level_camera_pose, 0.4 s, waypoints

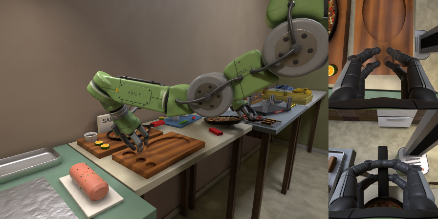R 477 307 1035, 55 70 -46, -64 0 -77, 0, tips 18 -6 129, 18 4 129, -18 5 131, -18 -6 131. L -86 294 678, 34 87 37, 74 0 -67, 13, tips 18 15 147, 18 -14 147, -18 -14 146, -18 14 146. Base. Camera 365, 0 23 97, 100 -1 0
R619577509555570454436500423000t500500500i500500500m500500500r500500500 L478573419534587537574500433013t500500500i500500500m500500500r500500500 B500500500

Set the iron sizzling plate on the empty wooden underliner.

R616569511554571455436500423034t500480503i500522501m500522499r500479499 L478573420t500499500m500500501r500500501
